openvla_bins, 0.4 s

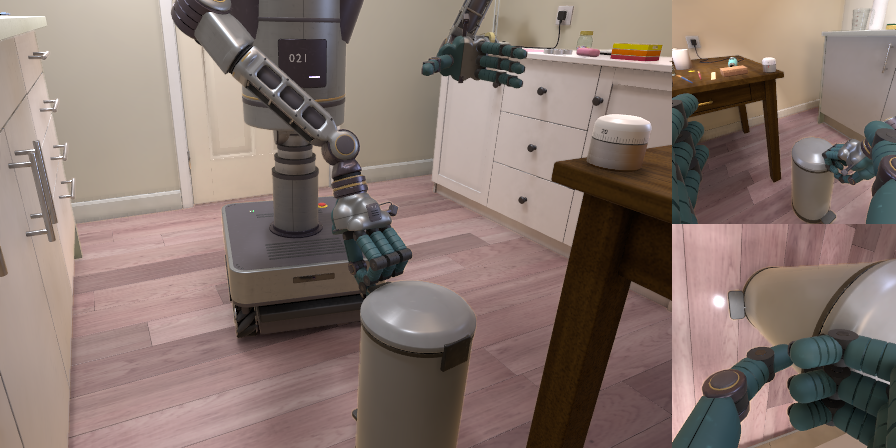R 92 157 1157, 24 97 2, 52 -10 -85, 0, tips 0 0 232, 37 18 173, 0 18 173, -37 18 173. L 361 -410 1279, -7 45 -89, -100 -1 7, 202, tips 0 120 232, 37 -117 234, 0 -117 234, -37 -117 234. Camera 1014, 2 -92 -39

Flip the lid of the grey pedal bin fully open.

132 105 112 127 128 127 0 128 128 128 128 128 128 128 128 128 128 128 128 128 128 128 128 128 128 255 128 128 128 128 128 128 128 128 128 128 128 128
